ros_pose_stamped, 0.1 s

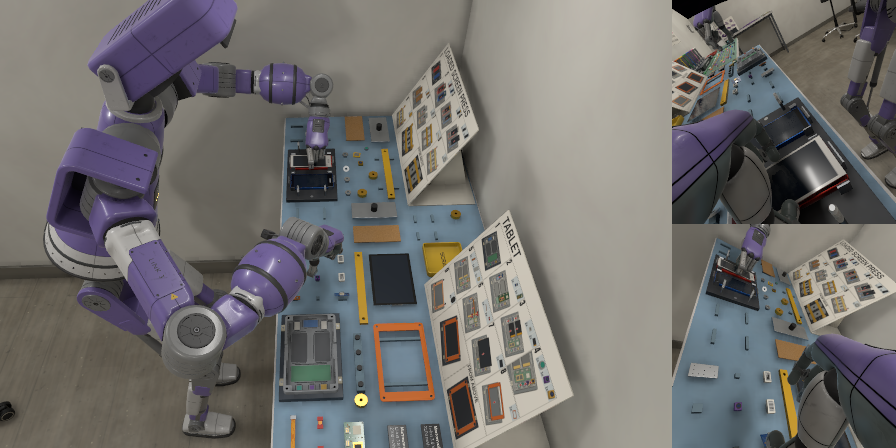R 417 -110 122, -1 0 -100, 49 87 0, 36, tips 15 11 112, 15 82 114, 6 43 74, -10 40 66. L 384 355 20, -11 -6 -99, -1 100 -5, 31, tips 16 -16 109, 16 -78 110, 6 -45 63, -10 -43 56. Base. Camera 429 -907 1112, 2 68 -74, 100 -2 0
right_pose: {position: {x: 0.4167, y: -0.1102, z: 0.1217}, orientation: {x: -0.255, y: -0.967, z: -0.002, w: 0.003}}
right_gripper: {position: 0.0363}
right_thumb: {thumb_x: 0.0148, thumb_y: 0.0115, thumb_z: 0.1122}
right_index: {index_x: 0.0153, index_y: 0.0822, index_z: 0.1136}
right_middle: {middle_x: 0.0060, middle_y: 0.0434, middle_z: 0.0743}
right_ring: {ring_x: -0.0102, ring_y: 0.0400, ring_z: 0.0659}
left_pose: {position: {x: 0.3835, y: 0.3553, z: 0.0200}, orientation: {x: 0.004, y: -0.998, z: 0.027, w: 0.056}}
left_gripper: {position: 0.0307}
left_thumb: {thumb_x: 0.0160, thumb_y: -0.0161, thumb_z: 0.1088}
left_index: {index_x: 0.0155, index_y: -0.0783, index_z: 0.1099}
left_middle: {middle_x: 0.0061, middle_y: -0.0453, middle_z: 0.0628}
left_ring: {ring_x: -0.0102, ring_y: -0.0431, ring_z: 0.0559}
base: {forward: 0.0000, left: 0.0000, turn_left: 0.000}

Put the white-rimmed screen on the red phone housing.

right_pose: {position: {x: 0.4166, y: -0.1101, z: 0.1218}, orientation: {x: -0.255, y: -0.967, z: -0.002, w: 0.003}}
right_thumb: {thumb_x: 0.0148, thumb_y: 0.0114, thumb_z: 0.1122}
right_index: {index_x: 0.0146, index_y: 0.0820, index_z: 0.1130}
right_middle: {middle_x: 0.0060, middle_y: 0.0434, middle_z: 0.0744}
right_ring: {ring_x: -0.0102, ring_y: 0.0401, ring_z: 0.0652}
left_pose: {position: {x: 0.3856, y: 0.3573, z: 0.0200}, orientation: {x: 0.004, y: -0.998, z: 0.026, w: 0.055}}
left_gripper: {position: 0.0151}
left_thumb: {thumb_x: 0.0165, thumb_y: -0.0251, thumb_z: 0.1069}
left_index: {index_x: 0.0165, index_y: -0.0693, index_z: 0.1078}
left_middle: {middle_x: 0.0061, middle_y: -0.0453, middle_z: 0.0627}
left_ring: {ring_x: -0.0102, ring_y: -0.0431, ring_z: 0.0558}
